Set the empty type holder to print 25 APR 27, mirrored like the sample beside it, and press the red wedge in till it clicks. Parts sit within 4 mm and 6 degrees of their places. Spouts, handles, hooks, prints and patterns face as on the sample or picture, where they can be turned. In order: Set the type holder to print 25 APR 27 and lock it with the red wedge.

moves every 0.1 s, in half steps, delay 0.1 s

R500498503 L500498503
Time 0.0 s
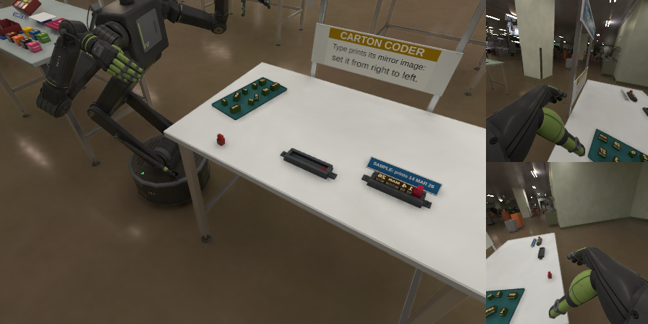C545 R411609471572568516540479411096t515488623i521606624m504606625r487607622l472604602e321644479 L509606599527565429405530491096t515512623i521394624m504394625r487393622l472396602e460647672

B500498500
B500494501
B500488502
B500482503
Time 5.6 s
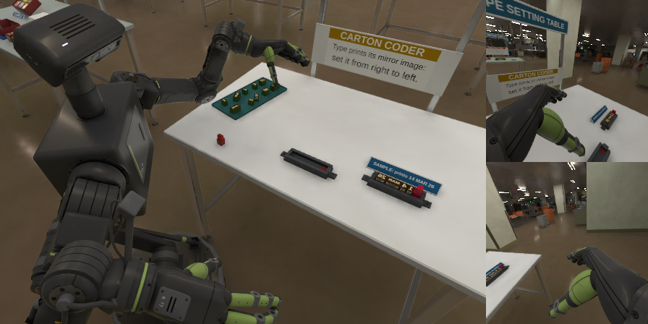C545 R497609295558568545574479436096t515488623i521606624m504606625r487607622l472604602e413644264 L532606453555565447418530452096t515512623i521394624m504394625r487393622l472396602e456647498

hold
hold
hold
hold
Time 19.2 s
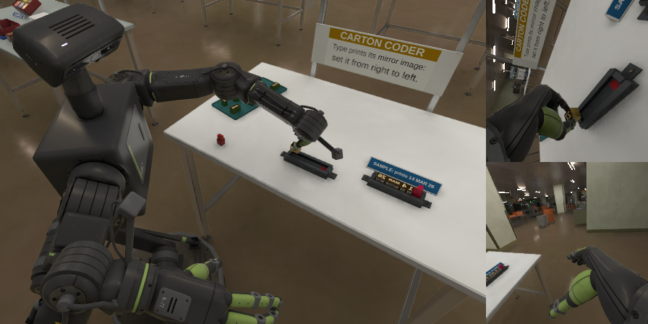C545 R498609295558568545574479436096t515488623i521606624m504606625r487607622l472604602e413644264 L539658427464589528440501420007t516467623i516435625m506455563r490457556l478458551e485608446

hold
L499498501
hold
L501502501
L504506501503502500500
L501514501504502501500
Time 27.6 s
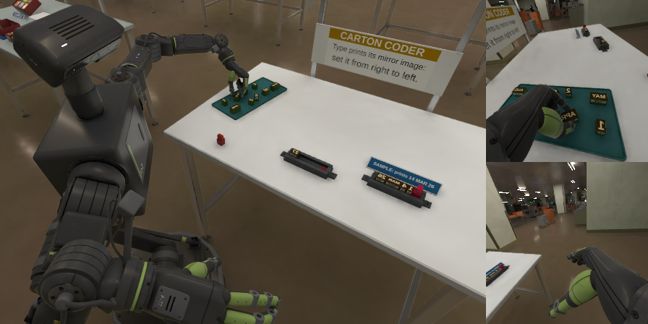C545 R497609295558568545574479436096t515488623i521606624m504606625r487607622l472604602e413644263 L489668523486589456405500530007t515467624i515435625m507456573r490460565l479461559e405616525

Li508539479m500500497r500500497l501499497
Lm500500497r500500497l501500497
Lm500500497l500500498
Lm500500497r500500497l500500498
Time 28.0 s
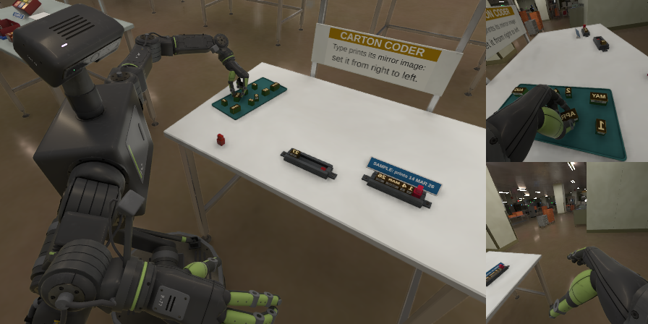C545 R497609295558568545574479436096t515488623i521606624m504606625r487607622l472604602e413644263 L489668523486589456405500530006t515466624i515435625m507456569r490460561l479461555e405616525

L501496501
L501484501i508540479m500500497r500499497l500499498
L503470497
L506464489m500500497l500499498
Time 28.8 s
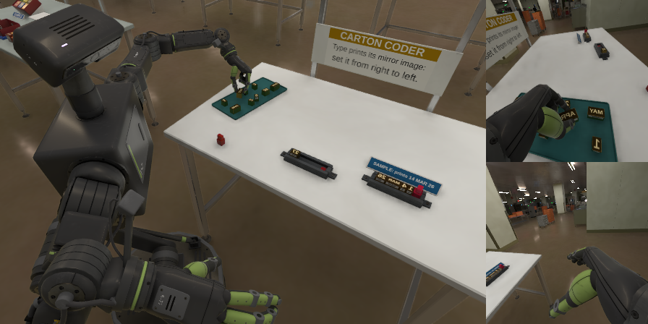C545 R497609295558568545574479436096t515488623i521606624m504606625r487607622l472604602e413644263 L494659513489589455403500524006t515466624i515435625m507455563r490459557l478459551e404616525

L557482401500460500500e497492500
L558484397500458500500e511490500
L559486395501458499500e528492500
Re500500500 L558490397500458500500e547490499
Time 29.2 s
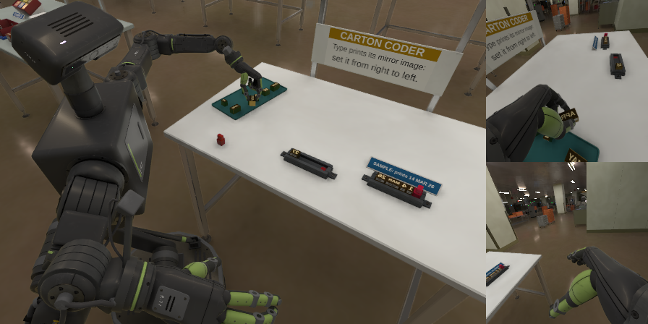C545 R497609295558568545574479436096t515488623i521606624m504606625r487607622l472604602e412644264 L509655488504589455400500490007t515466624i515435625m507454562r490458556l478458551e407614525

L555492402499458499500
L557492404499458499500
L557494401499458499500
L558496400500456500500e616480469
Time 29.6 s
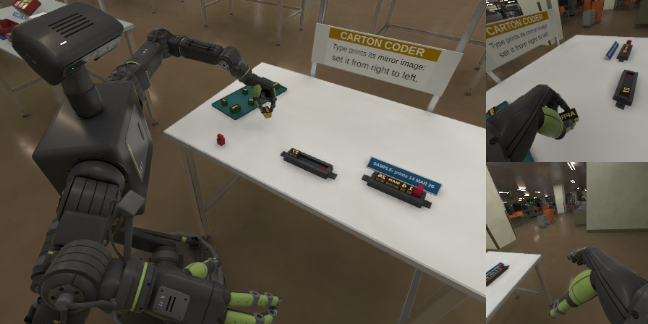C545 R497609295558568545574479436096t515488623i521606624m504606625r487607622l472604602e413644264 L520654469516589457407500464007t515466624i515435625m507454562r490458556l478458551e424611523

L559498398500456500500e631478450
L561496397500456497500e637482431
L561498394499456499500
L558502397500458500500
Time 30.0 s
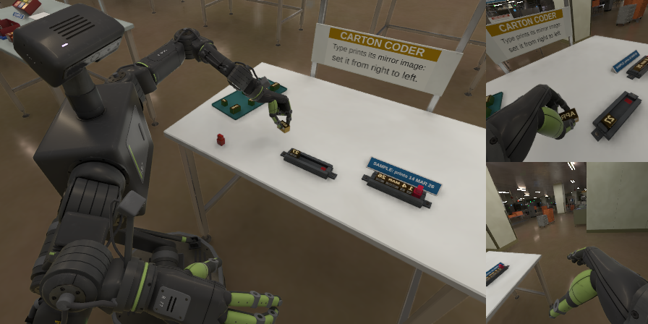C545 R497610295558568545574479436096t515488623i521606624m504606625r487607622l472604602e413644263 L534655446529589465423500436007t515466624i515435625m507454562r490458556l478458551e454608508

L555504400500460500500
L545508412499470499500e586500397
L535510431499484499500e559504415
L525510455500494500500e534506446
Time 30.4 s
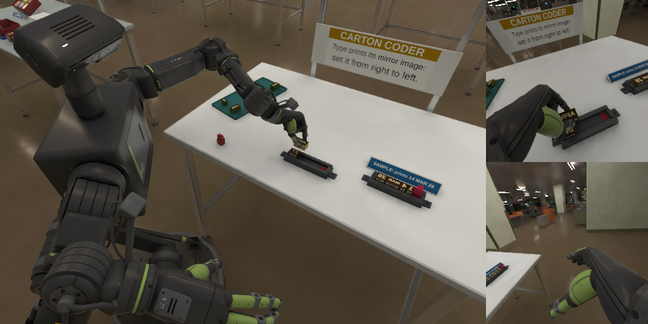C545 R498609295558568545574479436096t515488623i521606624m504606625r487607622l472604602e413644264 L545657425537589473440500420007t515466624i515435625m507455562r490458556l478458551e474608486

L514510472500498500500e518504467
L506506486
hold
hold
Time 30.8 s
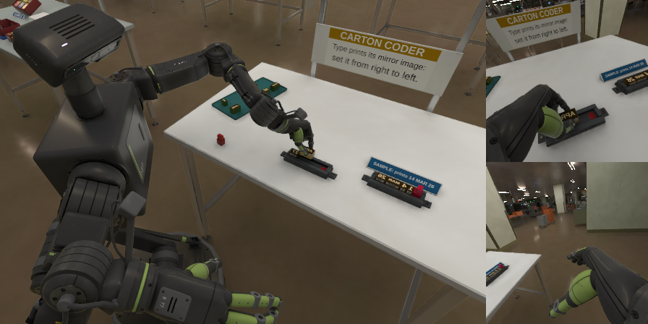C545 R498609295558568545574479436096t515488623i521606624m504606625r487607622l472604602e413644264 L547659422537589473440500420007t515466624i515435625m507455562r490458556l478458551e476609482

hold
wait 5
L496496504
hold
hold
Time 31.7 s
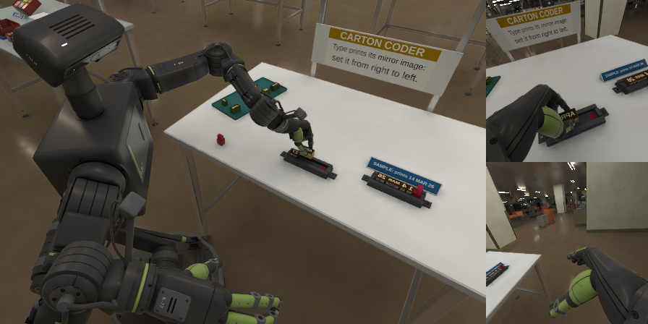C545 R498609295558568545574479436096t515488623i521606624m504606625r487607622l472604602e413644264 L547658423537589473440500420007t515466624i515435625m507455562r490458556l478458551e476609482

L497496503
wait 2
L496500501500500497500
L493502501500500494500
L493510501500500494500
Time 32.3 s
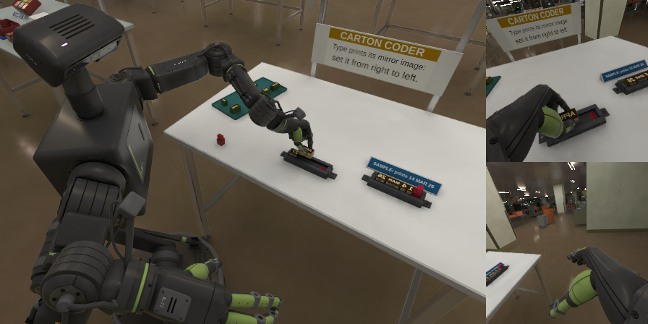C545 R498609295558568545574479436096t515488623i521606624m504606625r487607622l472604602e413644264 L546659423538588473440502420007t515466624i515435625m507455562r490458556l478458551e476609483

L496518501
L497524503500500497500
L497524503t505462481i508540478r500499499
L496518504
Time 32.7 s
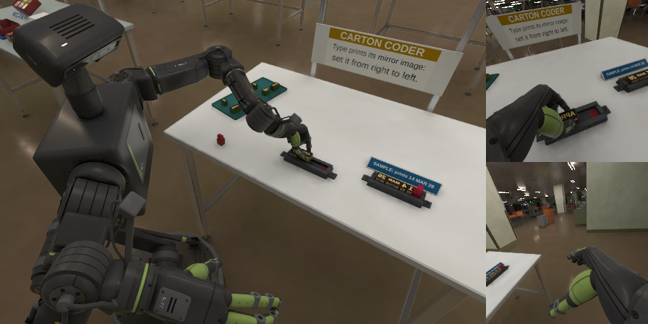C545 R498609295558568545574479436096t515488623i521606624m504606625r487607622l472604602e413644264 L546664423540587473440503420007t515466624i515435625m507455562r490458556l478458551e476612483

L494510503
L497504503
hold
hold
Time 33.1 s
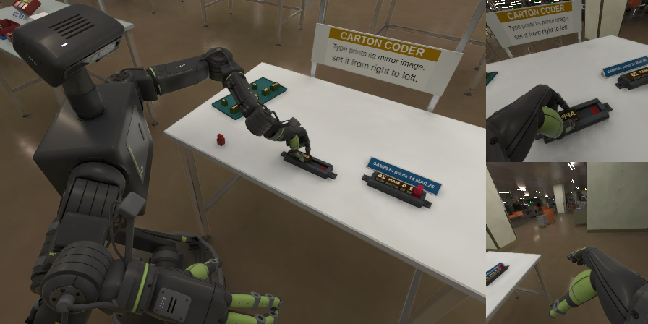C545 R498609295558568545574479436096t515488623i521606624m504606625r487607622l472604602e413644264 L546666423540587473440503420007t515467624i516435625m507455562r490457556l478458551e476614483

L499498501t504465483i507537481
Lt502483494i503518494
Lt500501500i500499500
Lt500502500i500497500
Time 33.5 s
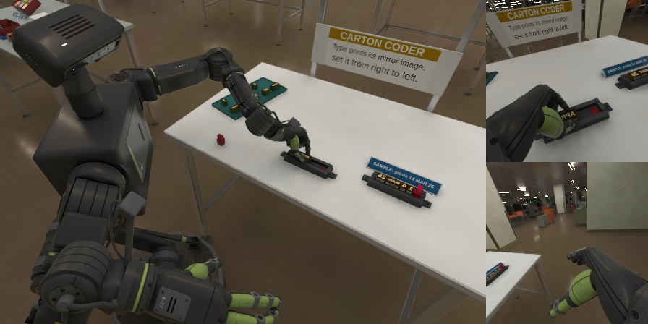C545 R497609295558568545574479436096t515488623i521606624m504606625r487607622l472604602e413644264 L546666423540587473440503420008t515468624i516434625m507455562r490457556l478458551e476614483

Lt500504500i500496500
Lt500510500i500494500m500501504r500501502l500501501
Lt500510500i500494500m500502507r500502506l501502505
Lt500506500i500499500m500502507r500501504l500502504
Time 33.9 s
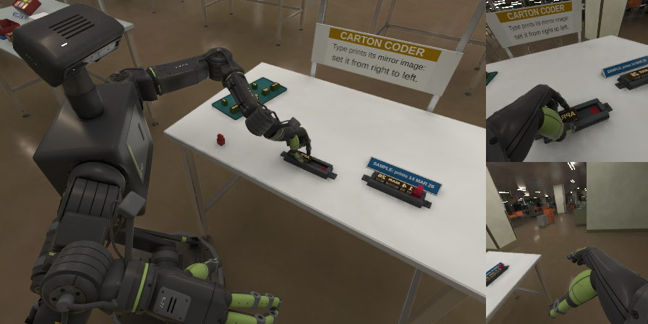C545 R498609295558568545574479436096t515488623i521606624m504606625r487607622l472604602e413644264 L546666423540587473440503420020t515476624i515427625m507456566r490458558l478459552e476614483

Lt500501500i500502500m500501507r500502504l501501506
Lr500501505
Lm499500504l501501504
Lr500499503l500500502
